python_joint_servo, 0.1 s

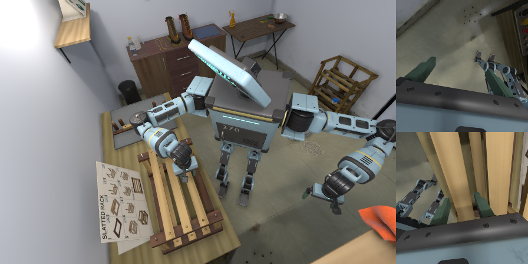R joints 103 46 -82 120 91 -96 33, 396 -183 241, 0 0 -100, 66 -75 0, 53. L joints 116 101 -116 134 -103 80 -145, 261 435 136, 0 0 -100, 0 -100 0, 110. Torso joints 483. Base. Camera 728 93 1084, -56 -31 -77, -38 92 -9
right.servo_j([1.799, 0.800, -1.438, 2.102, 1.595, -1.672, 0.577])
right.gripper.move(0.053)
left.servo_j([2.023, 1.766, -2.031, 2.346, -1.793, 1.391, -2.535])
left.gripper.move(0.110)
torso.move(0.483)
base.move(0.000, 0.000, 0.000)

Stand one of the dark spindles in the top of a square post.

right.servo_j([1.854, 0.796, -1.429, 2.092, 1.652, -1.695, 0.578])
left.servo_j([2.021, 1.765, -2.034, 2.344, -1.795, 1.389, -2.535])
